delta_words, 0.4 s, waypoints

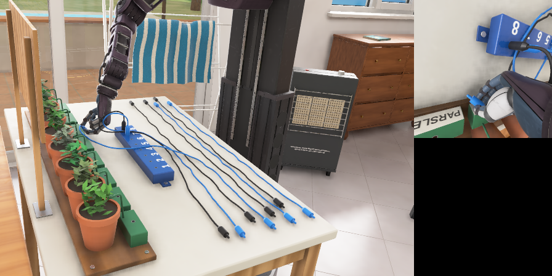R -334 502 1149, -80 58 -16, 58 67 -46, 8, tips 13 29 104, 19 50 105, 5 50 105, -8 34 54, -18 32 49. Base. Camera 536, 4 40 92, 100 -9 0

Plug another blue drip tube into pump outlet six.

R right 1 up 5 away 1 tipaway 0 close 8t503524490i499488496m500488495r500500497l500500497 B500500500
